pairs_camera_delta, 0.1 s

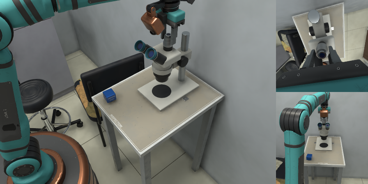R 117 -207 889, 5 70 71, 61 54 -58, 45. Camera 777, -5 -70 -71

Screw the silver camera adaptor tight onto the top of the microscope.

position x=+0 y=+0 z=+1 rotation rx=-1.3 ry=-15.9 rz=-15.9
